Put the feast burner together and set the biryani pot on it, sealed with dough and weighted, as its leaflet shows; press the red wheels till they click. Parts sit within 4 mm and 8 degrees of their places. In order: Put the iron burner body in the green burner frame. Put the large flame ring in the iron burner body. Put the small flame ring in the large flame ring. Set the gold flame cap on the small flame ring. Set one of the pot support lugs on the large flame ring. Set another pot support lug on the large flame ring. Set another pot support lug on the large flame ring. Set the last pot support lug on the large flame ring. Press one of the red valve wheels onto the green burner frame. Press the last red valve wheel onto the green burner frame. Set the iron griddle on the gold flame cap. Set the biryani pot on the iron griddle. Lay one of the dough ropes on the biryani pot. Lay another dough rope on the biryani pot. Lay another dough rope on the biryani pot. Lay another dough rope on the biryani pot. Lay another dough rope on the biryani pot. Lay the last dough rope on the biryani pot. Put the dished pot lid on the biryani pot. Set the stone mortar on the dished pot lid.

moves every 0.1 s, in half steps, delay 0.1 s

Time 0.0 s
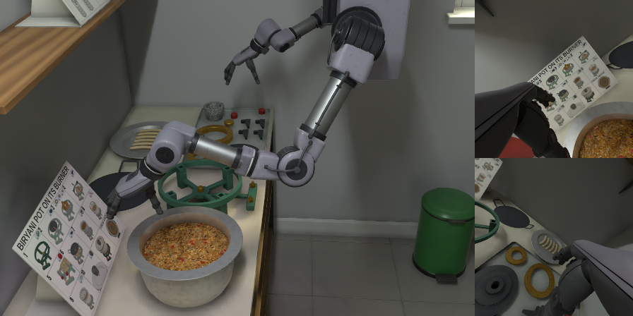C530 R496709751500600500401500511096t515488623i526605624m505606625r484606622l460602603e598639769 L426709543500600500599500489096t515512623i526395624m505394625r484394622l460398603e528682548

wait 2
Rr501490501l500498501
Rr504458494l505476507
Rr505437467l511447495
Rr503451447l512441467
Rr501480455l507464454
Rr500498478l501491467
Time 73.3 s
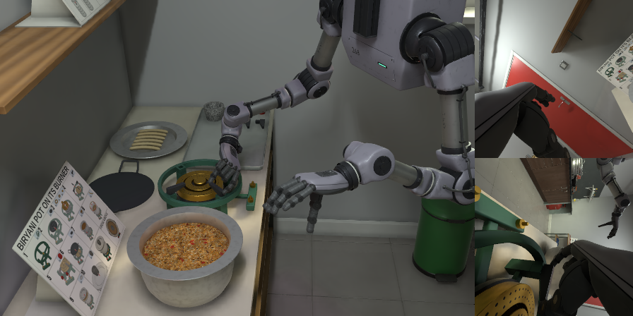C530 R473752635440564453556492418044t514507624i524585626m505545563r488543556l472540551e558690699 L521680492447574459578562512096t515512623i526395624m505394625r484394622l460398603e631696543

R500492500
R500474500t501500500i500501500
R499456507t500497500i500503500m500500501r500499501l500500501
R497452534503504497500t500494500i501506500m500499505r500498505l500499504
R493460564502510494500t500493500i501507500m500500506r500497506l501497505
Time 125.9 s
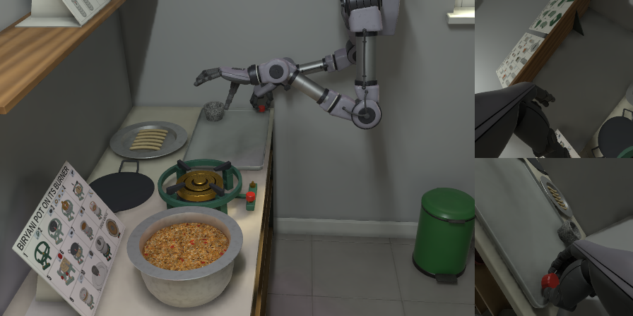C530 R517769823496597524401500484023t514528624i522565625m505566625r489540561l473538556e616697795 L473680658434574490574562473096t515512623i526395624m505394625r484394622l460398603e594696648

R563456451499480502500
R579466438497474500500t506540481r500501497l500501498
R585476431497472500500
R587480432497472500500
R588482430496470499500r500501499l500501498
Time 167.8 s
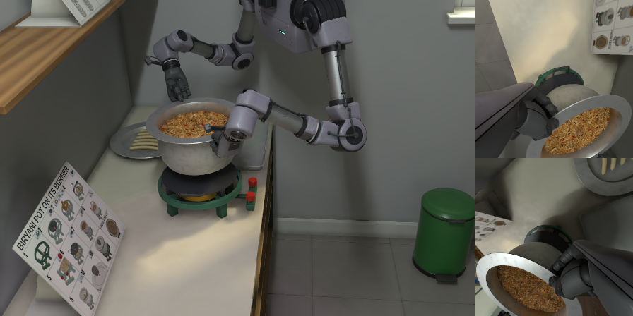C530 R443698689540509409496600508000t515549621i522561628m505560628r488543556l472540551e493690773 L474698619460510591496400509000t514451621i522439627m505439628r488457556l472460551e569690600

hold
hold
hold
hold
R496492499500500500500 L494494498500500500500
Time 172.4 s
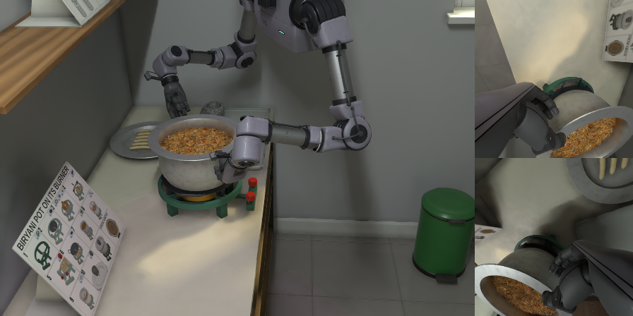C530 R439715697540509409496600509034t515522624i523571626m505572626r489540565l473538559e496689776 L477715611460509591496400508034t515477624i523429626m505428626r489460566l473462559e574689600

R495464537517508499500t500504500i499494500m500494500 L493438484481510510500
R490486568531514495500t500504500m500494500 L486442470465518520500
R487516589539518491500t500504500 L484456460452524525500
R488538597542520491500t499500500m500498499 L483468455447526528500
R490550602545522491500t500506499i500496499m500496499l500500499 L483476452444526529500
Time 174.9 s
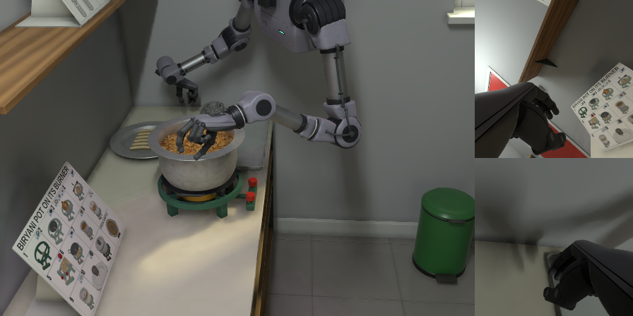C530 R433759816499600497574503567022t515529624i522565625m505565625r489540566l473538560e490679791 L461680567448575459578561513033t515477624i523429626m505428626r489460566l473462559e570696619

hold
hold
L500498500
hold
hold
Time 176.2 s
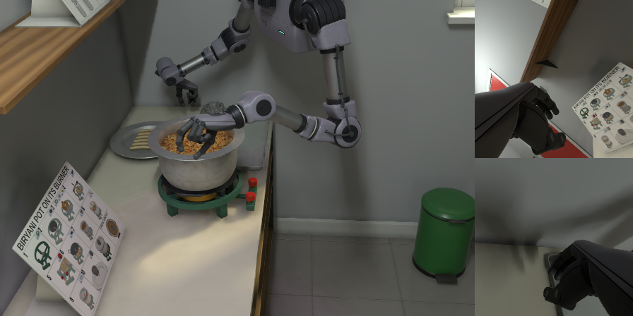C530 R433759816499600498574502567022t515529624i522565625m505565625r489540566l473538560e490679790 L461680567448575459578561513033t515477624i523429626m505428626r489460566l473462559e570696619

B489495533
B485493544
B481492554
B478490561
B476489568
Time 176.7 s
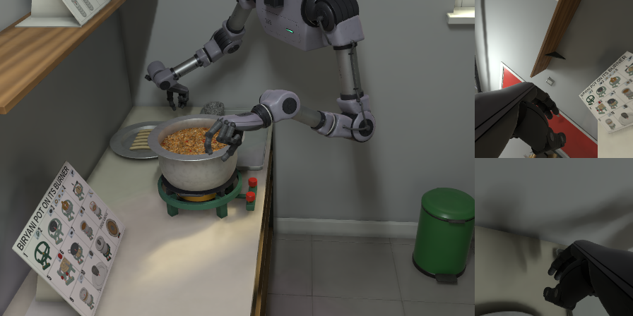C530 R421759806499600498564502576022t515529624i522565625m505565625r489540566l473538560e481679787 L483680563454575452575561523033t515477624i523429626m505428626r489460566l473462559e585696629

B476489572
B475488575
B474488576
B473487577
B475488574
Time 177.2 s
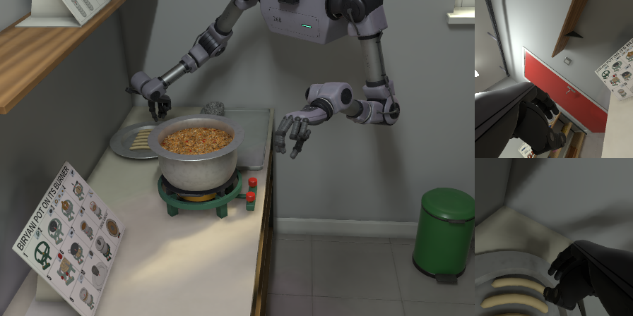C530 R404759780500600497541502591022t515529624i522565625m505565625r489540566l473538560e466679779 L530680564469575441566561543033t515477624i523429626m505428626r489460566l473462559e610696655

B476489571
B477490567
B480491559
B483492551
L498500499 B485493542
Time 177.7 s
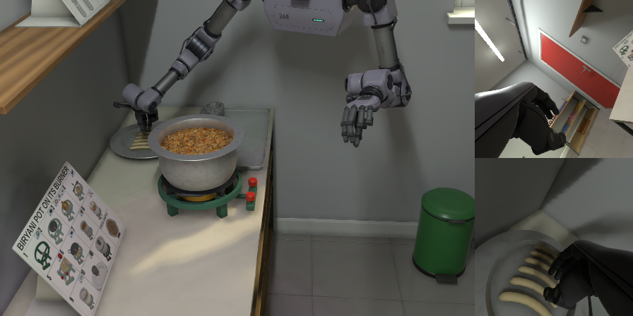C530 R394760753501600498516502599022t515529624i522565625m505565625r489540566l473538560e455679768 L572680577485575435553561559033t515477624i523429626m505428626r489460566l473462559e625696685

B488495532
B493497521
B497499510
hold
hold
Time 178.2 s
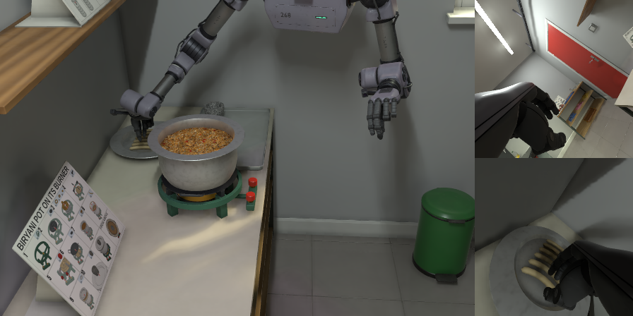C530 R392759741501600498505502600022t515529624i522565625m505565625r489540566l473538560e451679763 L588680585492575434546561564033t515477624i523429626m505428626r489460566l473462559e629696699

hold
hold
R512510510502502501500
R523522522503506500500
R528526526503506500500
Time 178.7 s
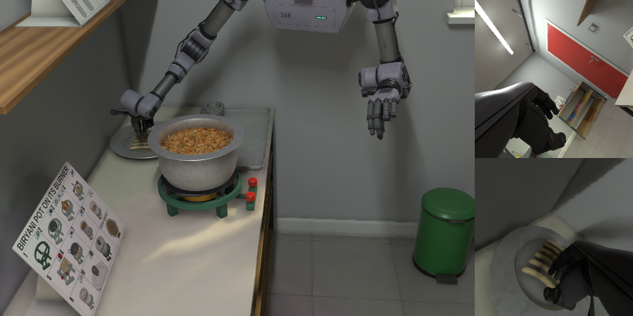C530 R394761742500600498506502600022t515529624i522565625m505565625r489540566l473538560e452680764 L588680585492575434546561564033t515477624i523429626m505428626r489460566l473462559e629696699

R526522522502506501500
R518516516502504501500
R509510511
hold
R502500501
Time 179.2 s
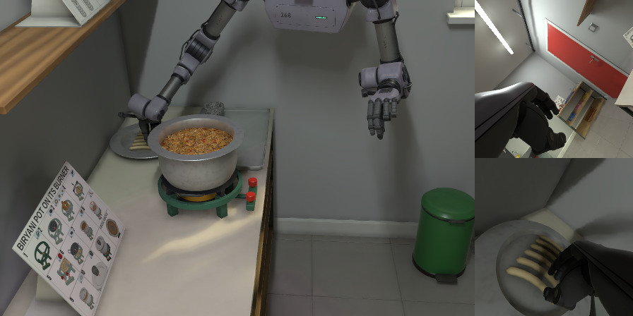C530 R399765747500600500510500600022t515529624i522565625m505565625r489540566l473538560e455681766 L588680585493575434546561564033t515477624i523429626m505428626r489460566l473462559e629696699

hold
hold
hold
R485514503
R473530504
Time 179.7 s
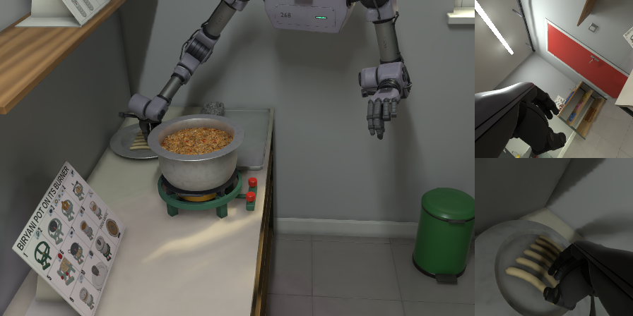C530 R398766747500600500510500600022t515529624i522565625m505565625r489540566l473538560e455681766 L588680585492575434546561564033t515477624i523429626m505428626r489460566l473462559e629696699

R479536500
R486534501
R493526502
R498516499
R499508492
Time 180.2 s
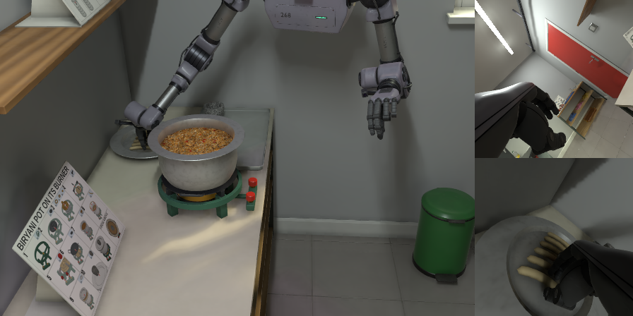C530 R394774748500600500510500600022t515529624i522565625m505564625r489540566l473538560e455684755 L588680585493575434546561564033t515477624i523429626m505428626r489460566l473462559e629696699

R499504486
R500502482
R499500483t500501500
R499502492t500504500
R500506497
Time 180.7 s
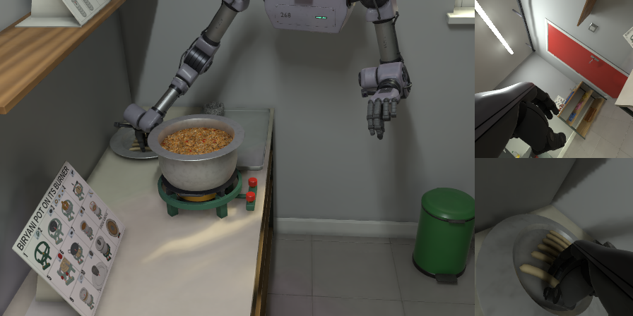C530 R394775745500600500510500600023t515529624i522567626m505566625r489540566l473538560e455685750 L588680585493575434546561564033t515477624i523429626m505428626r489460566l473462559e629696699

Rt500504501
Rt500503500
Rt500504500
Rt500505500
hold
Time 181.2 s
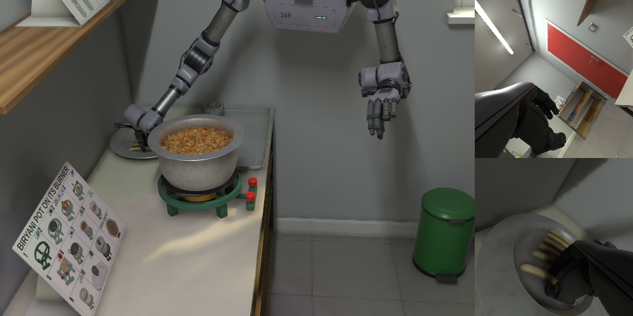C530 R394775745500600500510500600016t515535624i522566626m505566625r489540566l473538560e455685750 L588680585492575434546561564033t515477624i523429626m505428626r489460566l473462559e629696699

Rt500504500
Rt500505500
hold
Rt500502499i500498500
Rt501503498i500496499m500497499r500501498l500500498
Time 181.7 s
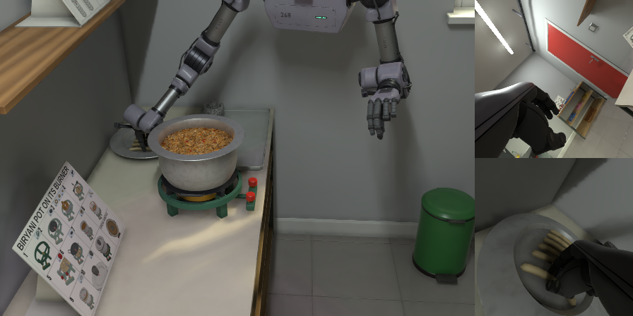C530 R394775744500600500510500600012t515540625i522567626m505566625r489540566l473538560e455685750 L588680585492575434546561564033t515477624i523429626m505428626r489460566l473462559e629696699

hold
Rr500500497l500500497
Rt500503499r500500497
R500498500i500498500l500500498
R500478497m500499500l500501498
R500452494
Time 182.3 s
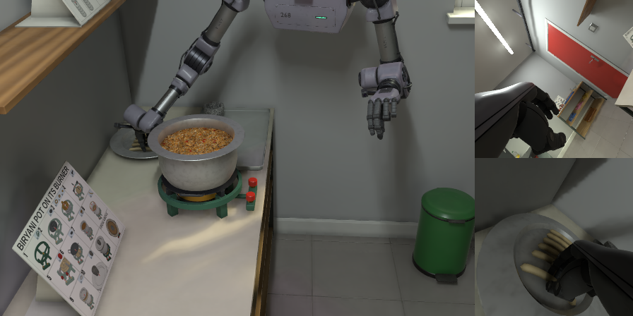C530 R394775744500600500510500600011t515540624i522565625m505565625r489540561l473538556e455685750 L588680585492575434546561564033t515477624i523429626m505428626r489460566l473462559e629696699

R497432479500488500500
R497422458501472498500
R499418431498456499500
R499418415496446499500
R502420405494440498500
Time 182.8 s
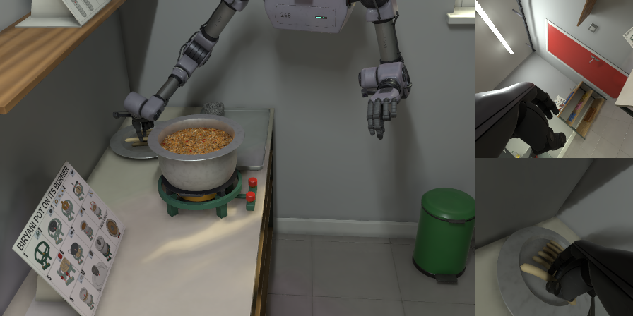C530 R393755733500600499485501599011t515540624i522565626m505565625r489540561l473539555e453681763 L588680585492575434546561564033t515477624i523429626m505428626r489460566l473462559e629696699

R503428403494438498500
R507432399494438500500
R514432394495438503500
R520434393497440503500
R523436396497442503500
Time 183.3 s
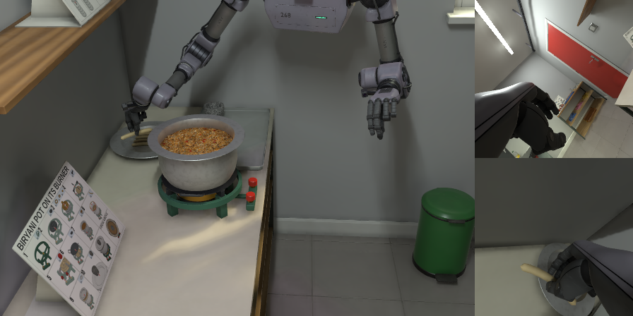C530 R395737708501600495438505578011t515540624i522565626m505565625r489540561l473539555e455683760 L588680585493575434546561564033t515477624i523429626m505428626r489460566l473462559e629696699

R526436399497446503500
R529432398500448503500
R532434401500452503500
R536432399499452502500
R541438406500452500500
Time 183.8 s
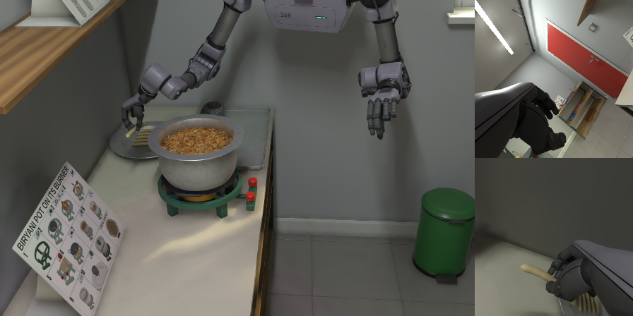C530 R402719680501600495407503538011t515540624i522565626m505565625r489540561l473539555e463690743 L588680585493575434546561564033t515477624i523429626m505428626r489460566l473462559e629696699

R547440404502450501500
R556450403502446501500
R563458401503442503500
R563472407503442503500
R560486417503444503500
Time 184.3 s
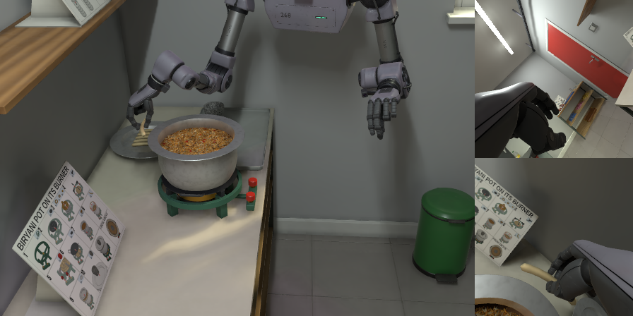C530 R416704654502600498401501490011t515540624i522565626m505565625r489540561l473539555e475693721 L588680585493575434546561564033t515477624i523429626m505428626r489460566l473462559e629696699

R544510443502458501500
R527530465502474501500
R510532488
R503518497
R500508500498498499500
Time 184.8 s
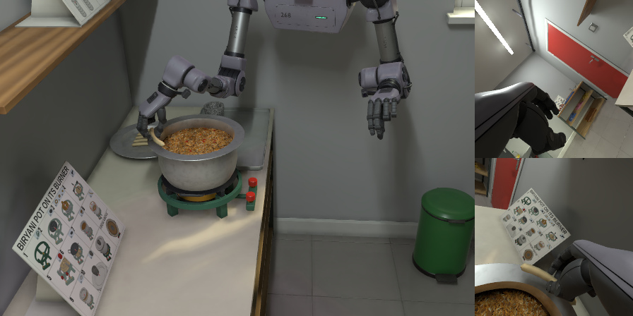C530 R426706640500600501409500458011t515540624i522565626m505565625r489540561l473539555e486693713 L588680585493575434546561564033t515477624i523429626m505428626r489460566l473462559e629696699

hold
hold
hold
hold
R497508500499502502500
R496516502
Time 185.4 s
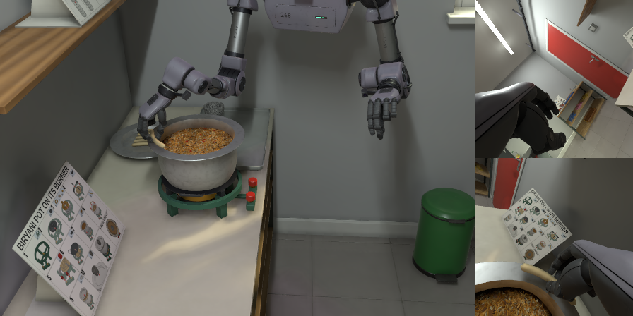C530 R426707640500600500409500458011t515540624i522565626m505565625r489540561l473539555e486694714 L588680585492575434546561564033t515477624i523429626m505428626r489460566l473462559e629696699

R499516502
R500512500t501502499
R500510500t500501500i500499500m500499500
Rt500499500i500501500m500501500
R500502500
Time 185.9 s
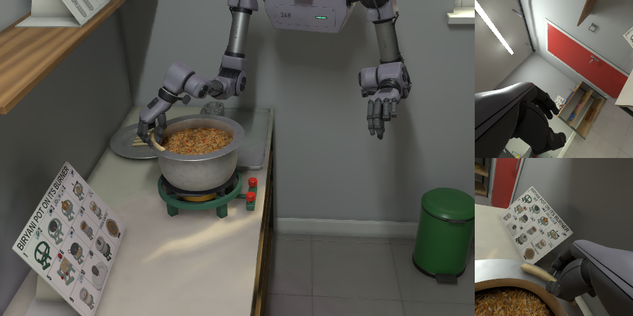C530 R426711640500600499409500458011t515539624i522565626m505565625r489540561l473539555e486694716 L588680585493575434546561564033t515477624i523429626m505428626r489460566l473462559e629696699

Rt500499500i500502500m500502500
Rt500499500m500502500
Rt500497500i500503500m500503500
Rt500493500i500504500m500504500r500500502l500500501
Rt500491500i500502500r500500503l500499503
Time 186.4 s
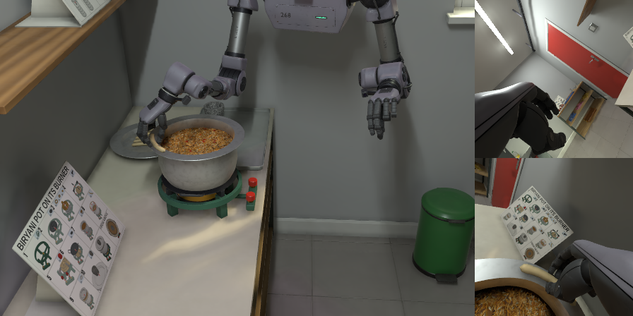C530 R426711640500600499409500458018t515536624i522569626m505569625r489540561l473539555e486694716 L588680585492575434546561564033t515477624i523429626m505428626r489460566l473462559e629696699

Rt500492500i500499500m500501500r500500504l500499504
Ri500497500m500498500
Rm500497500
R500490500m500497500l500500501
R500476500m500498500
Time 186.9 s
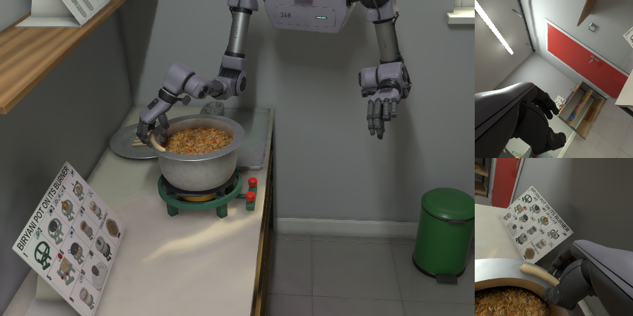C530 R426711640500600499409500458026t515527624i522568626m505569625r489540565l473538559e486694716 L588680585492575434546561564033t515477624i523429626m505428626r489460566l473462559e629696699

R499460502r500500501
R493450505503498500500t500501500i500497499m500498500
R472460526508488496500t501502500m500499500
R450482550512476495500t501504499i500497499m500498499r500500498l500500498
R433510569515466492500t501500500i500501500m500499500r500499500l500499500
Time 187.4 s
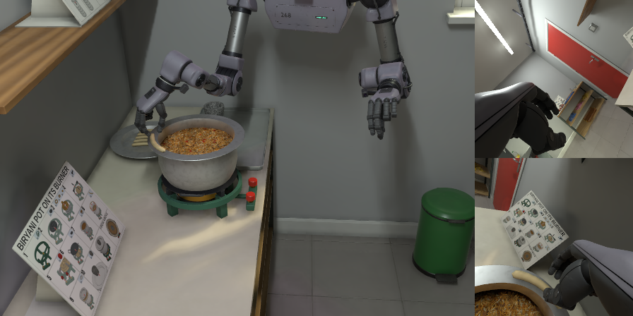C530 R422701644501600503412503453022t515528624i522565625m505566625r489540566l473538559e475692718 L588680585492575434546561564033t515477624i523429626m505428626r489460566l473462559e629696699

R432538576516460487500t500503499i500499500m500498499r500500499l500500499
R440558577514456486500t500502500m500499500r500500498l500501498
R448572577513456485500i500499500m500499500r500500497l500500498
R459580576509458484500t500498501i500501501m500501501r500500502l500500502
R465584578504460483500
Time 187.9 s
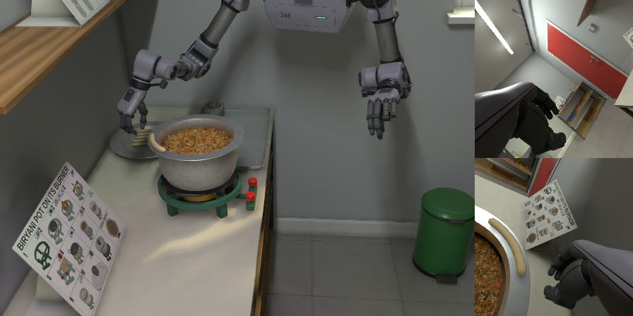C530 R407712663508598518434518427018t516531624i522564625m505564625r489540563l473538557e452683744 L588680585492575434546561564033t515477624i523429626m505428626r489460566l473462559e629696699

R469582583501464483500r500500502l500500502
R467580588499466483500
R468572591494472485500
R469566592492478488500
R470564598489480491500
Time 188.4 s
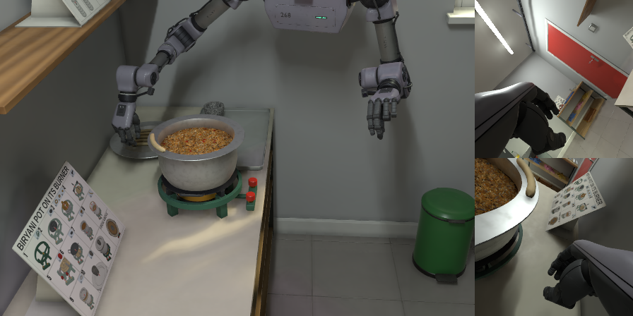C530 R399733686516596523466527410021t515529624i522565626m505565625r489540566l473538560e439666766 L588680585492575434546561564033t515477624i523429626m505428626r489460566l473462559e629696699

R473560597487482494500
R476556603487486497500
R480552604490488499500
R486550606490488502500
R489550612488490505500
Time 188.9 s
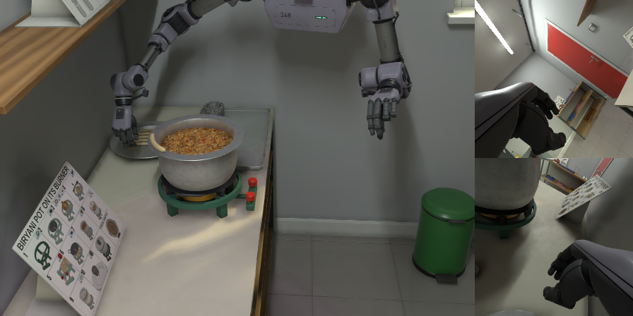C530 R392749713517597516482519403021t515529624i522565626m505565625r489540566l473538560e435654777 L588680585492575434546561564033t515477624i523429626m505428626r489460566l473462559e629696699

R493544610488492508500
R496540610488492511500
R501534601487494512500
R505532596488496514500
R506524579492498512500
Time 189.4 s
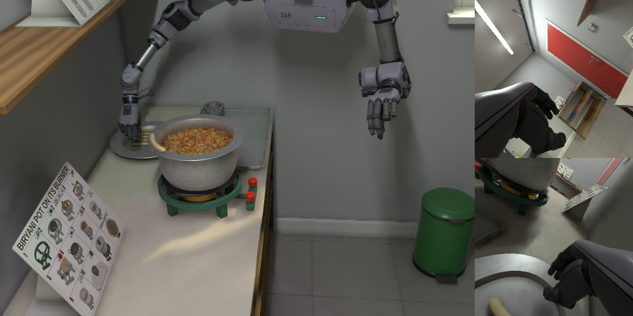C530 R390761742508600505488506401021t515529624i522565626m505565625r489540566l473538560e436652782 L588680585492575434546561564033t515477624i523429626m505428626r489460566l473462559e629696699

R506516555495498509500
R503510531496498507500
R503506515
R502502507
hold
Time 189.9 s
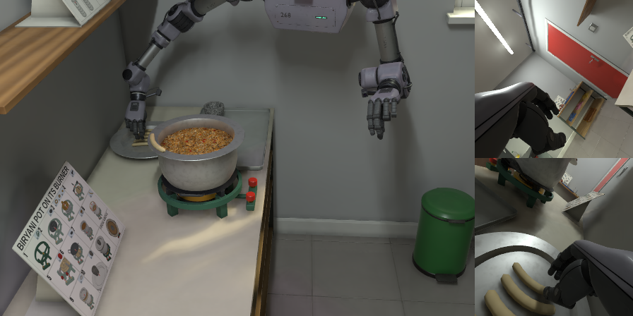C530 R391766756499600500489500401021t515529624i522565626m505565625r489540566l473538560e439654784 L588680585492575434546561564033t515477624i523429626m505428626r489460566l473462559e629696699

hold
hold
hold
R514516496
R525532495498500499500
R525538495
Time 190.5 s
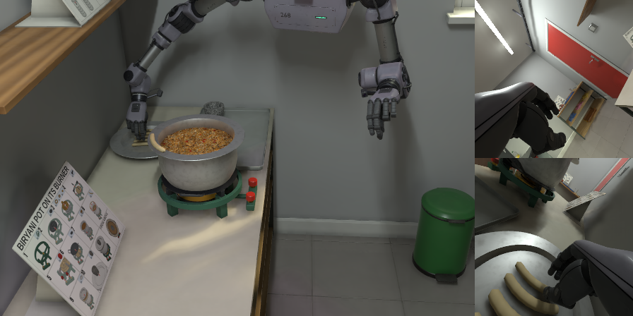C530 R393769756500600500489500401021t515529624i522565626m505565625r489540566l473538560e441657783 L588680585493575434546561564033t515477624i523429626m505428626r489460566l473462559e629696699

R515536497t500502500i500496500m500498500
R507528498t500505500i499493500m500495500
R503516500i499493500m500495500
R500508500t499500500i499493499m500494500
R500504500i500498499m500494500
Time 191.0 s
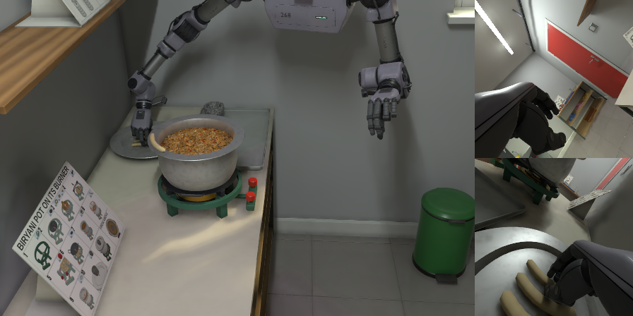C530 R396775755500600499489499401013t515532625i522560626m505561626r489540566l473538560e444663780 L588680585493575434546561564033t515477624i523429626m505428626r489460566l473462559e629696699

Rt500503499i500496499m500499499
Rt501507499i500496499m500500499r500500498l500500498
Rr500500497
Rr500500497l500500497
Rr500500497
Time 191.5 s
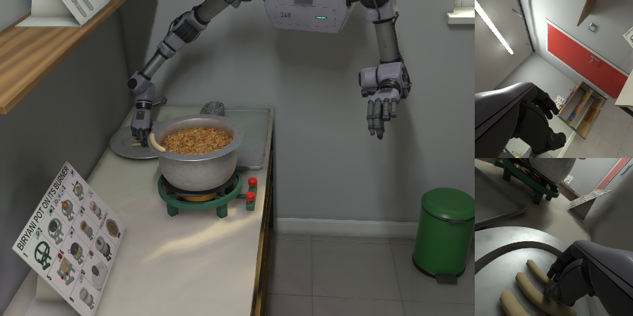C530 R395775755500600500489500401012t515532625i521559626m505559625r489540563l473538557e444663780 L588680585492575434546561564033t515477624i523429626m505428626r489460566l473462559e629696699

hold
R500498500r500501498l500501498
R500478500
R498454496
R498436477501490498500
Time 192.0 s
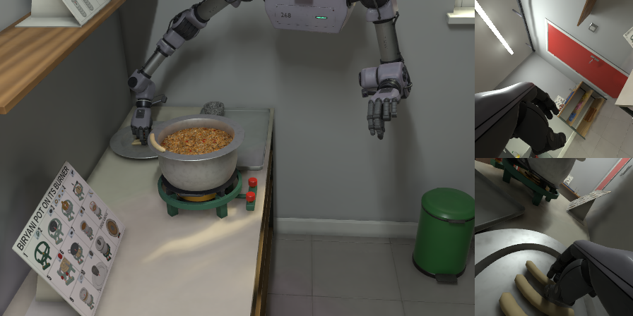C530 R396772755500600500489500401012t515532625i521558626m505559625r488541560l473538555e443661782 L588680585493575434546561564033t515477624i523429626m505428626r489460566l473462559e629696699

R501428449500480497500
R506432421498470496500
R508436404500460494500
R509442400500458494500
R510442396498458496500
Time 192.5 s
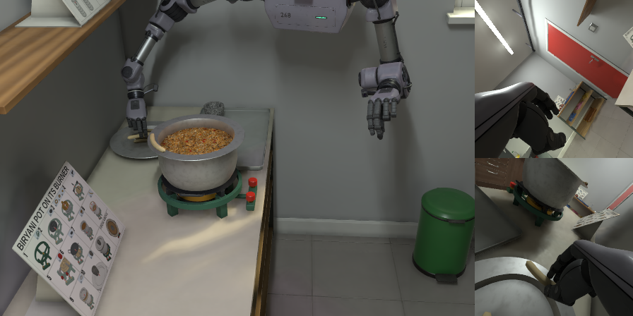C530 R397754737503600500515500401012t515532625i521558626m505559625r488541560l473539555e433643783 L588680585493575434546561564033t515477624i523429626m505428626r489460566l473462559e629696699

R513442398498458496500
R517438396498460496500
R521436405500464497500
R524430407500464497500
R528426411501466498500
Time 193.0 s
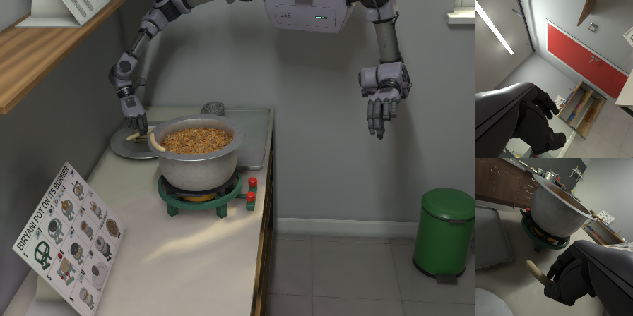C530 R401737710506600502550499414012t515532625i521558626m505559625r488541560l473539555e428640776 L588680585493575434546561564033t515477624i523429626m505428626r489460566l473462559e629696699

R533422418501470498500
R538420425501474498500
R542418428500476500500
R553422432499478502500
R561426437497480503500
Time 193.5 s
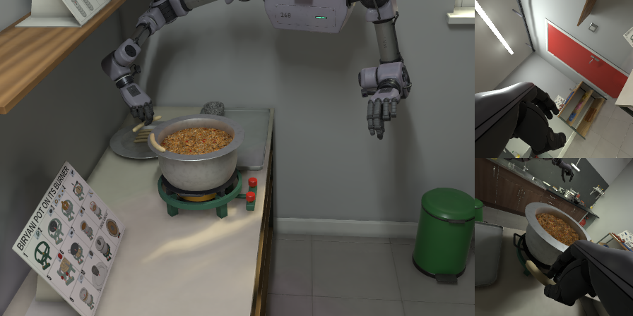C530 R412715688505600504572500430012t515532625i521558626m505559625r488541560l473539555e425641769 L588680585493575434546561564033t515477624i523429626m505428626r489460566l473462559e629696699

R571440445495484503500
R574458453493488505500
R558492468495492503500
R538516480
R516522490
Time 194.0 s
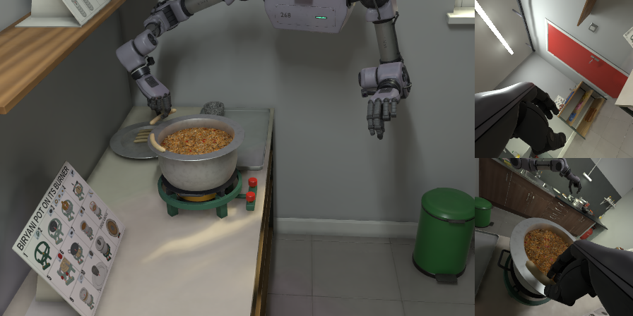C530 R428705676500600501580500439011t515533625i521558626m505559625r488541560l473539555e426647766 L588680585493575434546561564033t515477624i523429626m505428626r489460566l473462559e629696699

R504514498498500499500
R499506502
hold
hold
hold
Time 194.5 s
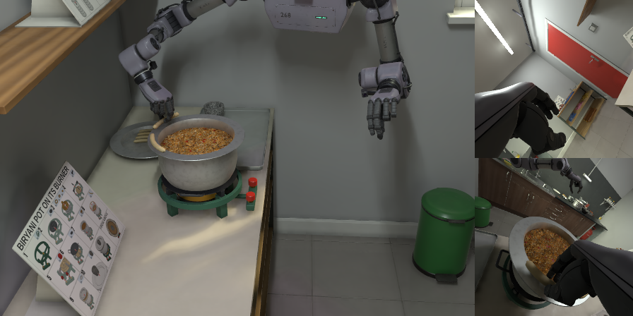C530 R429707675501600500580499439011t515533625i521558626m505559625r488541560l473539555e429652765 L588680585493575434546561564033t515477624i523429626m505428626r489460566l473462559e629696699

hold
R499512502499500502500
R500522503t501504499i500498500
R502518501t500501500i500499500
R500508500t500499500i500500499m500501500
Ri500500499
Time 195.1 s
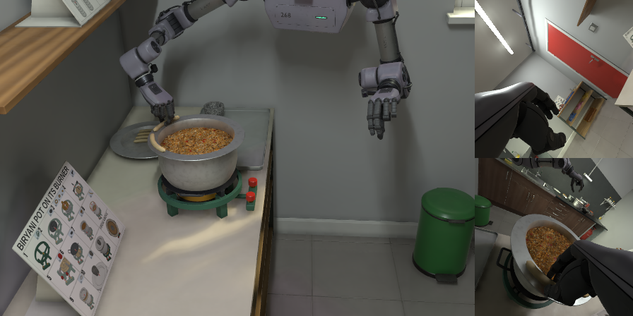C530 R429711675500600500580500439012t515532625i521559626m505559625r488541560l473539555e430655765 L588680585493575434546561564033t515477624i523429626m505428626r489460566l473462559e629696699

Rt500499500i500501500m500502500
Rt500499500i500501500
Rt500497500i500503500m500503500
Rt500494500i501508500m500506500r500500502l500500501
Rt500495500i501507500r500499504l500499503
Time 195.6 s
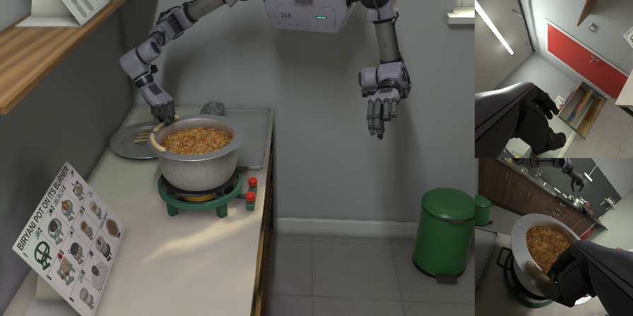C530 R429711675500600500580500439017t515530625i522561626m505562625r488541560l473539555e431655765 L588680585492575434546561564033t515477624i523429626m505428626r489460566l473462559e629696699

Rt500498500r500499504l500499504
Rr500499503
R500498500r500500502l500500502
R500488500i500499500
R500476500
